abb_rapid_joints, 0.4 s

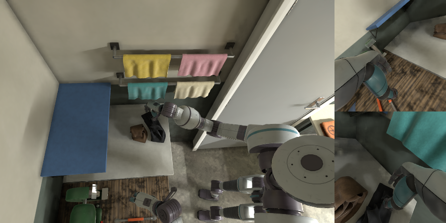R joints 34 25 2 113 0 -100 50, 686 -431 978, 14 5 -99, 63 -77 5, 52, tips 22 22 153, 30 94 154, 6 94 155. L joints 63 47 -50 128 37 -86 52, 627 133 1041, 6 -1 -100, -98 16 -6, 62, tips 21 -17 153, 30 -99 154, 6 -99 154. Torso joints 524. Base. Camera 587 229 2227, -1 -49 -87, -99 -13 8
T_ROB_R: MoveAbsJ [34.4,24.9,1.6,112.9,-0.5,-99.6,50.1], vmax, fine, tool0;
T_ROB_R: g_MoveTo 52.3;
T_ROB_R: Set_thumb [21.5,21.7,153.2];
T_ROB_R: Set_index [30.0,94.5,154.2];
T_ROB_R: Set_middle [5.6,94.3,154.6];
T_ROB_L: MoveAbsJ [62.7,47.3,-49.9,127.5,36.8,-86.1,51.9], vmax, fine, tool0;
T_ROB_L: g_MoveTo 61.8;
T_ROB_L: Set_thumb [21.5,-16.7,153.0];
T_ROB_L: Set_index [30.2,-98.7,154.2];
T_ROB_L: Set_middle [5.7,-99.1,154.3];
Set_torso [524.0];
Set_base [0.0,0.0,0.0];

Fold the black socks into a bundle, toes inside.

T_ROB_R: MoveAbsJ [38.2,26.2,-2.4,106.8,-3.5,-101.8,48.1], vmax, fine, tool0;
T_ROB_R: g_MoveTo 52.7;
T_ROB_R: Set_thumb [21.5,21.1,153.3];
T_ROB_R: Set_index [29.9,94.9,154.5];
T_ROB_R: Set_middle [5.6,94.6,154.7];
T_ROB_L: MoveAbsJ [62.7,47.3,-49.8,127.5,36.8,-86.0,51.9], vmax, fine, tool0;
T_ROB_L: g_MoveTo 61.6;
T_ROB_L: Set_thumb [21.8,-16.2,153.0];
T_ROB_L: Set_index [30.2,-98.8,154.2];
Set_base [-0.1,-0.1,0.0];
